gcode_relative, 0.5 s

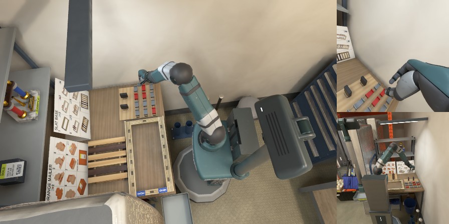R 449 -463 345, 27 5 -96, 31 -95 4, 6, tips 15 32 124, 15 62 126, 6 44 74. Base. Camera 265 345 1640, 1 -41 -91, -100 5 -3

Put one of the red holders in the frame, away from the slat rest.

G91 G1 X0.2 Y-13.4 Z-83.8 A2.3 B-3.8 C-5.6 S6.2
